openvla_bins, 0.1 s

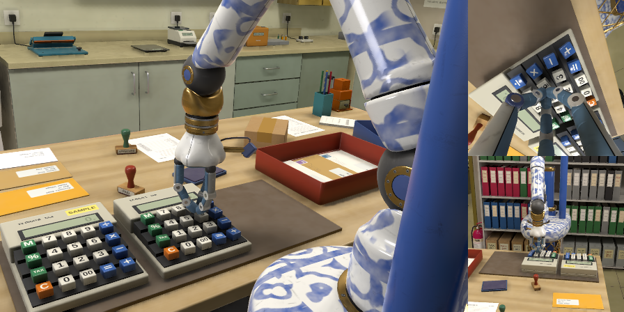R -68 93 874, -7 93 35, -44 29 -85, 0, tips 0 -6 147, 6 4 147, -5 4 147. Base. Camera 487, 6 -93 -36

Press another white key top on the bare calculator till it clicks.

128 133 130 128 128 128 0 128 128 128 128 128 128 128 128 128 128 128 128
